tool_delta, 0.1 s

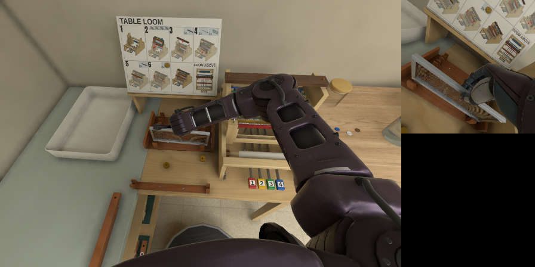R -86 577 408, -14 99 1, 8 0 100, 5, tips 13 28 105, 20 46 105, 6 46 106, -8 34 52, -18 34 46. Base. Head -10 56. Camera 1486, 0 83 56, 100 0 0

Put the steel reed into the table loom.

R507500454500500500495t501515495i499494498m499493496r500500499l500500498
